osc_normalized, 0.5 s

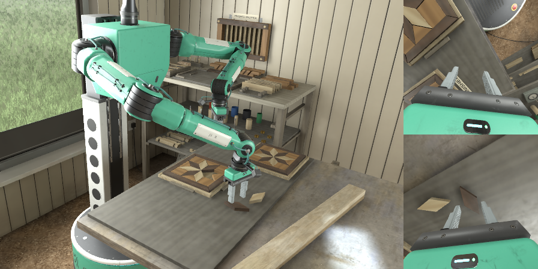R 691 -118 783, 0 0 -100, -27 -96 0, 50. L 376 246 852, 0 0 -100, -71 71 0, 60. Base. Camera 1193 -1166 1511, -50 78 -39, 83 56 5

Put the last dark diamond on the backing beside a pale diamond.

[0.008, 0.001, -0.048, 0.000, 0.003, 0.015, 0.09, 0.000, 0.000, 0.000, 0.000, 0.000, 0.000, -0.10, 0.000, 0.000, 0.000]
